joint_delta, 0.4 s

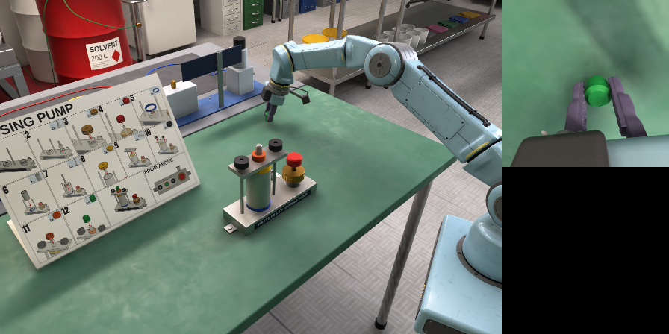R joints 28 63 16 49 -23 74 -82, 739 -228 35, 18 17 -97, 66 -76 -1, 25. Torso joints 516. Base. Camera 241 816 693, 38 -71 -59, -88 -48 0

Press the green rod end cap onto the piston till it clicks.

R473366506668528444584491 B500500500
